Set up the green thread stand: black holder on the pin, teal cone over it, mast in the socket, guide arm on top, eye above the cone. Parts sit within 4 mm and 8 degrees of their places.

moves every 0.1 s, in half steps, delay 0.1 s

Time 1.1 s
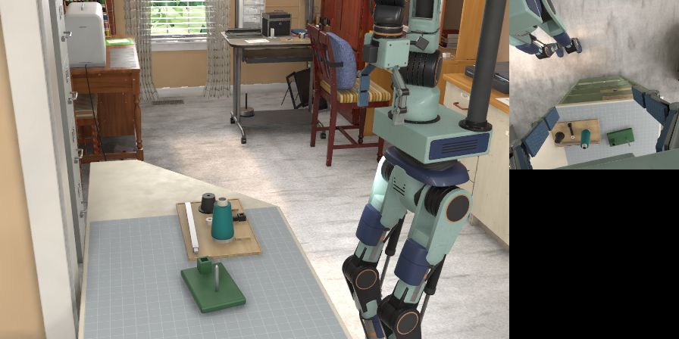C523 R576613594500600500536500407138e613518671

hold
B503502498
B510508493
B519515487
B528522481
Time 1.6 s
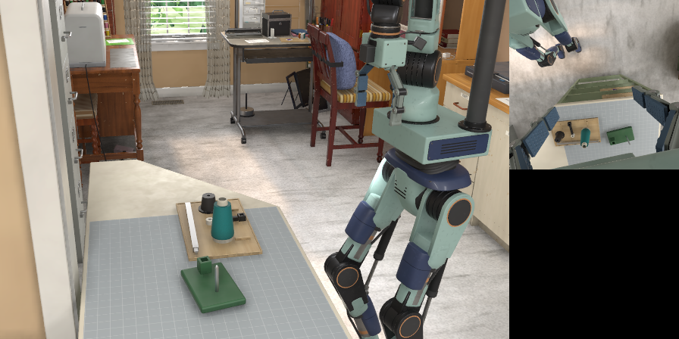C523 R573612592500600500534500406138e612518669

B535527476
B539530473
B541531472
B540531472
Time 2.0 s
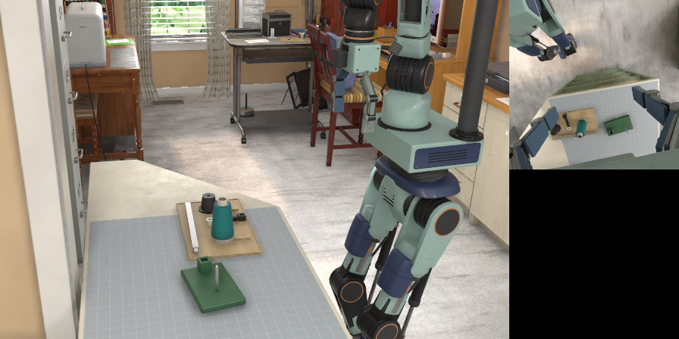C523 R555613580500600500527500404138e601518655

B537529474
B531524478
B524518483
B515511490
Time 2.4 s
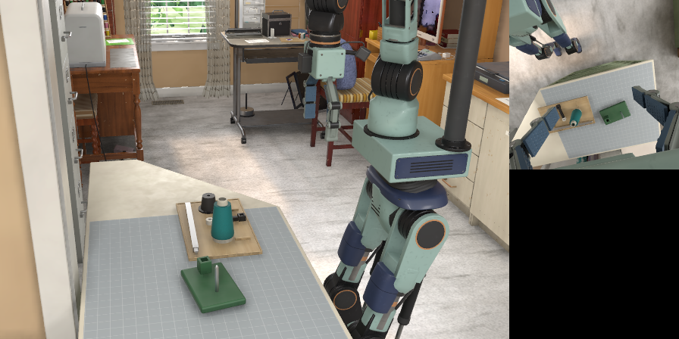C523 R537613569500600500520500402138e588518640

hold
hold
hold
hold
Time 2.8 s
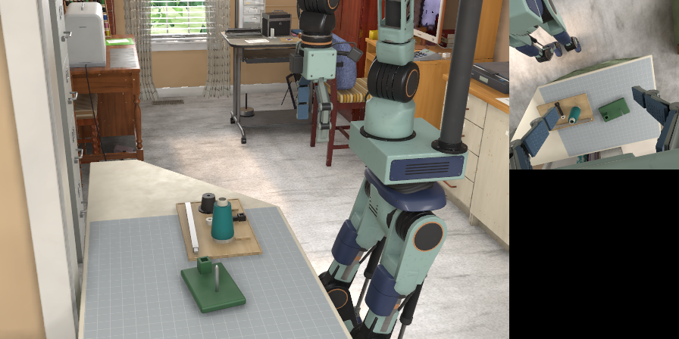C523 R535612568500600500519500402138e584518636

hold
hold
R499500502
R494504506
R487512513500498500500
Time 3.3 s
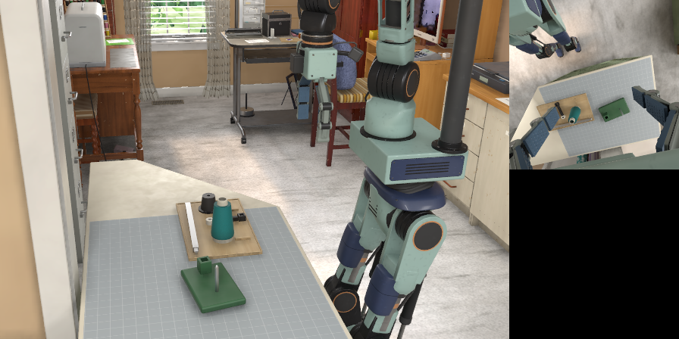C523 R535613568500600500519500402138e584518637

R479522525500494500500
R468532538500490500500
R453542552500488500500
R446550562500488500500
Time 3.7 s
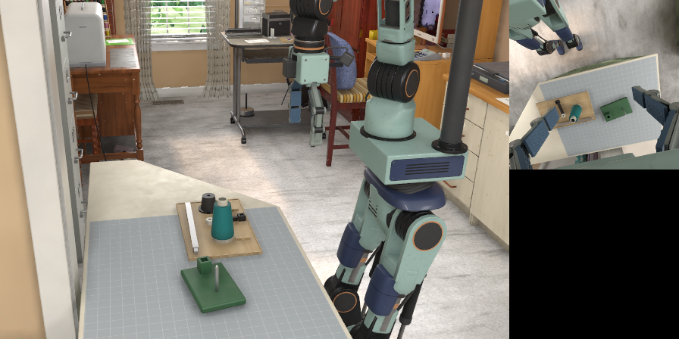C523 R530617573500600500523500403138e583518637

R442554565500486500500
R440556566499486502460
R440556566499486502460
R442556567502486501460
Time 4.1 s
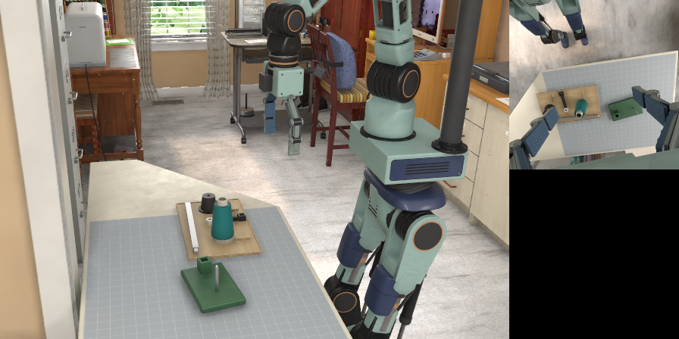C523 R517629587500600500533499406137e579518637

R442554567502486501460
R441554565499486502460
R440554566499486502463
R440556566501486503500
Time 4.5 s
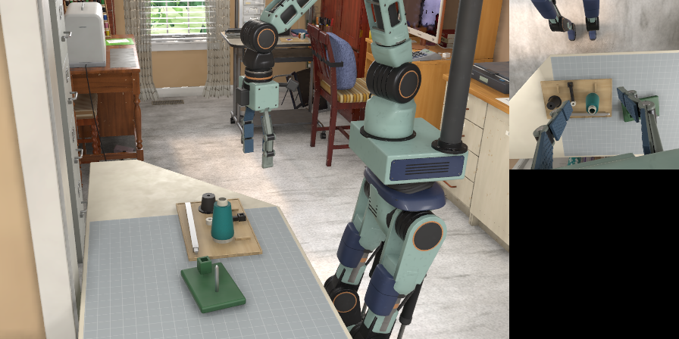C523 R504641601501600499543499410086e569521635

R440556566501486503500
R440554566500486500500
R439554568500486500500
R442556567501486503500
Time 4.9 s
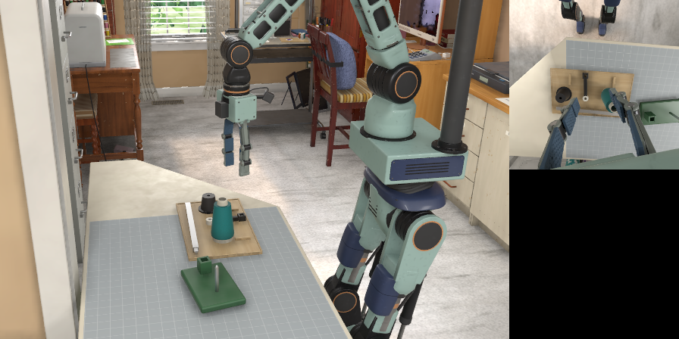C523 R491653616501600500553499415064e556526635

R442554565501486503500
R443552563501486503500
R450546555499488502500
R462536544500490500500
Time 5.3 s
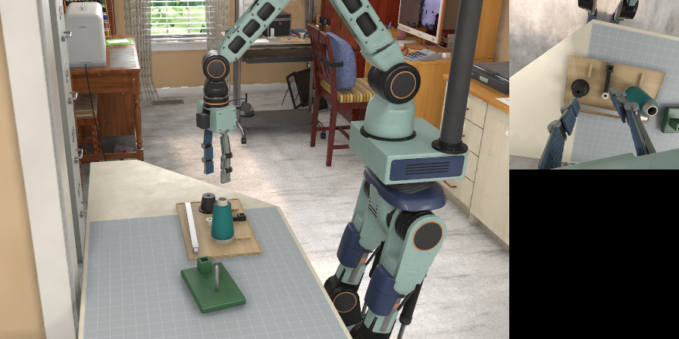C523 R478665630500600500562500421064e542534638

R473524529502494501500
R484514516501496503500
R493506508
hold
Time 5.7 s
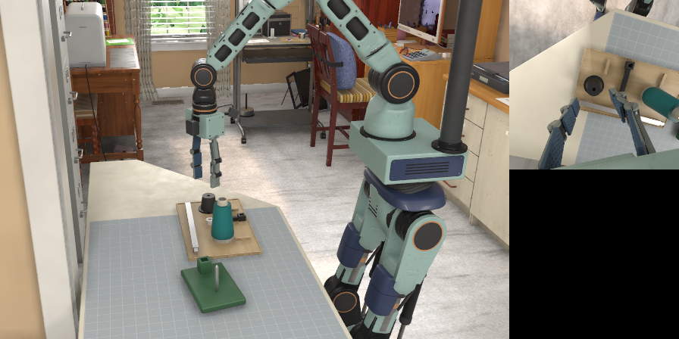C523 R472671637500600500566500425064e535539641

R500500500
hold
hold
R503508499
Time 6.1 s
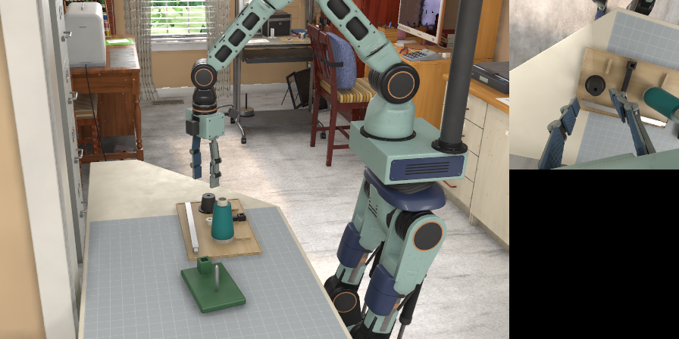C523 R472671638500600500566500425064e535539641

R506520500
R509536499
R506548500
R504550499
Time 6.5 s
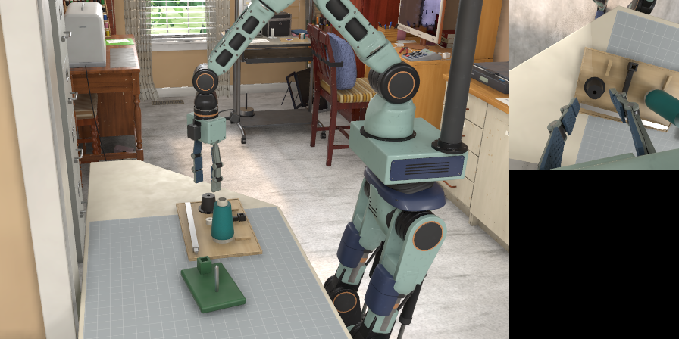C523 R473676638500600500566500425064e533541641

R504544499
R502528501
R500512500
R500504500
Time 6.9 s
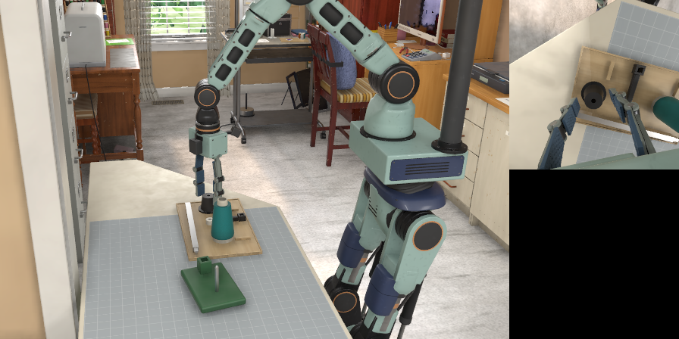C523 R474685638500600500566500425064e529545641

hold
hold
R500500500500500500464
hold
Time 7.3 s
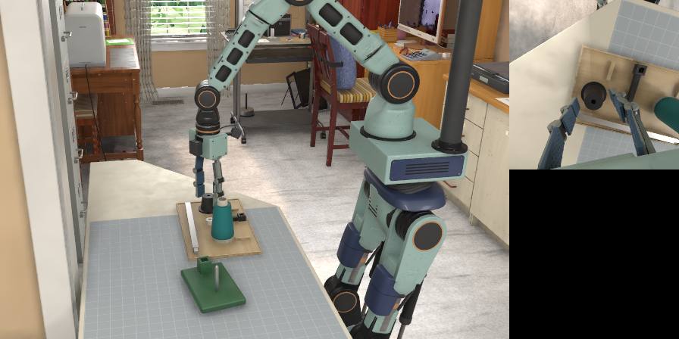C523 R474685637500600500566500425064e529546641

hold
hold
hold
hold
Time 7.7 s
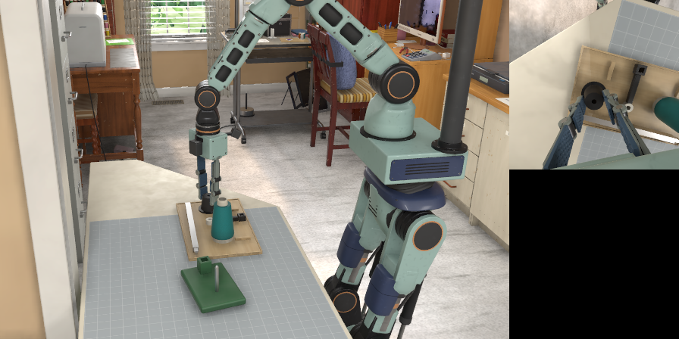C523 R474685638500600500566500425037e529546641

hold
hold
R500490500
R499476496
R500454487
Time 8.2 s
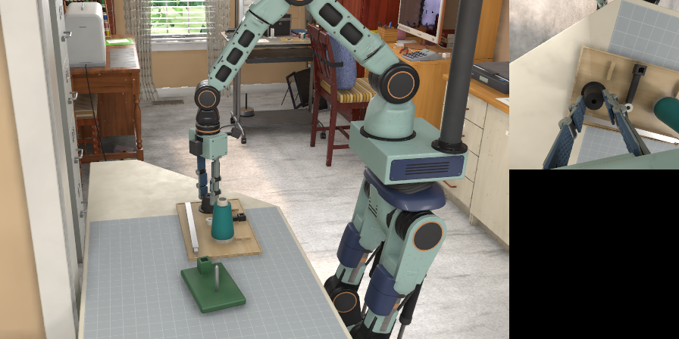C523 R474685637500600500566500425037e529545641

R501436477
R500424462
R499420445
R501424427
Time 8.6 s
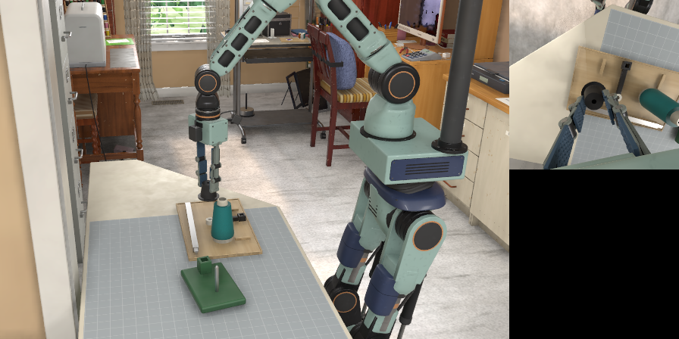C523 R474672633499600500566500425037e536539639

R502434412
R502450404
R500460399
R500468392
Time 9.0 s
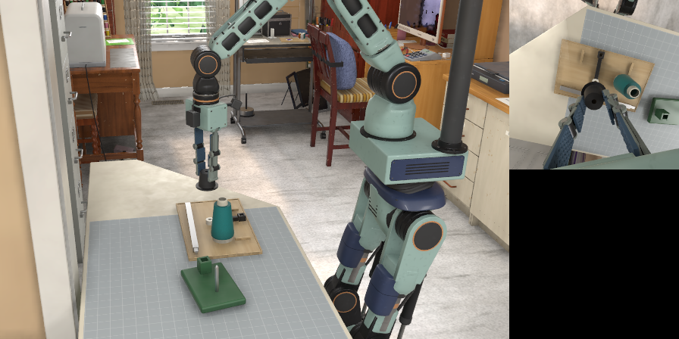C523 R474657615500600500566500425037e543534633

R501476391
R501484389e501520448
R501490389
R502494387
